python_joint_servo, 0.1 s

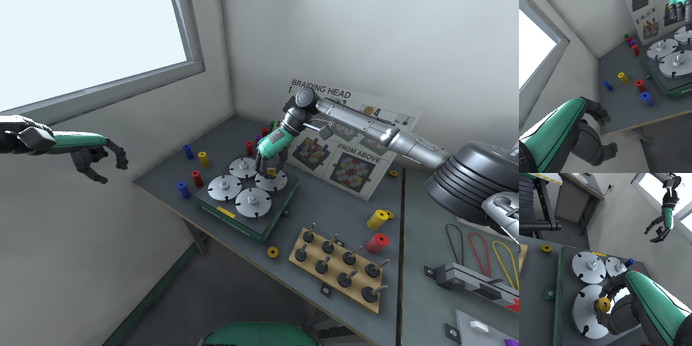R joints 87 25 -78 68 112 -81 -73, 534 -29 92, 0 -1 -100, -39 92 -1, 19, tips 14 30 124, 24 63 124, 6 64 124, -10 43 56, -22 42 51. L joints 67 98 -57 116 90 -53 6, 466 388 157, 0 0 -100, -97 26 0, 38, tips 15 -20 124, 24 -73 125, 6 -73 126, -10 -40 66, -21 -39 60. Torso joints 217. Base. Head 1 36. Camera 155 2 468, 71 1 -71, 2 -100 0
right.servo_j([1.518, 0.431, -1.360, 1.195, 1.956, -1.409, -1.269])
right.gripper.move(0.019)
right.move_thumb(0.014, 0.030, 0.124)
right.move_index(0.024, 0.063, 0.124)
right.move_middle(0.006, 0.064, 0.124)
right.move_ring(-0.010, 0.043, 0.056)
right.move_little(-0.022, 0.042, 0.051)
left.servo_j([1.178, 1.702, -1.001, 2.031, 1.578, -0.921, 0.112])
left.gripper.move(0.038)
left.move_thumb(0.015, -0.020, 0.124)
left.move_index(0.024, -0.073, 0.125)
left.move_middle(0.006, -0.073, 0.126)
left.move_ring(-0.010, -0.040, 0.066)
left.move_little(-0.021, -0.039, 0.060)
torso.move(0.217)
base.move(0.000, 0.000, 0.000)
head.move(0.017, 0.628)

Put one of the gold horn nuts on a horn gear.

right.servo_j([1.514, 0.620, -1.409, 1.505, 1.797, -1.077, -0.703])
right.gripper.move(0.003)
right.move_thumb(0.017, 0.056, 0.114)
right.move_index(0.022, 0.051, 0.120)
right.move_middle(0.006, 0.053, 0.119)
right.move_ring(-0.010, 0.042, 0.056)
right.move_little(-0.021, 0.041, 0.052)
left.servo_j([1.179, 1.701, -1.000, 2.029, 1.579, -0.923, 0.111])
head.move(0.020, 0.629)
